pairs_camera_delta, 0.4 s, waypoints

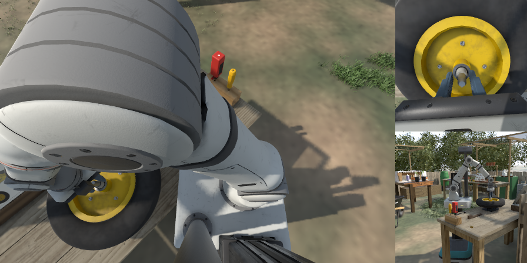R -323 166 545, -1 40 92, 63 -71 31, 33. Base. Head 2 66. Camera 736, 0 -41 -91

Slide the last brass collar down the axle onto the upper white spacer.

position x=+13 y=-52 z=-38 grip=+16 | base forward=+0 left=+0 turn_left=+0.0
